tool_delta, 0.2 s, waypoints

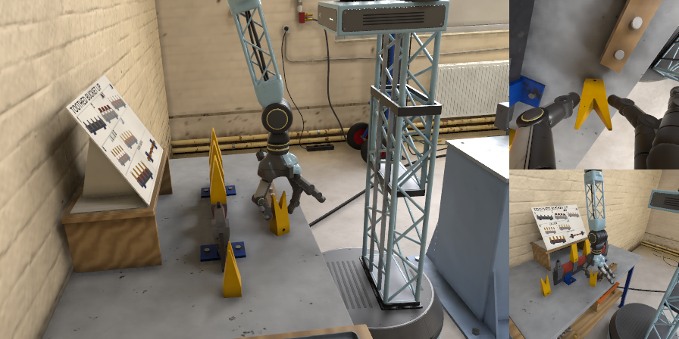R 45 589 1145, 0 100 0, 87 0 49, 49, tips 0 -38 175, 30 125 156, 0 34 178, -30 125 157. Camera 660, -2 37 93, 100 4 0

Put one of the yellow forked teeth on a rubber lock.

R500500499500500500475t500508500i500501500m500492500r500499500
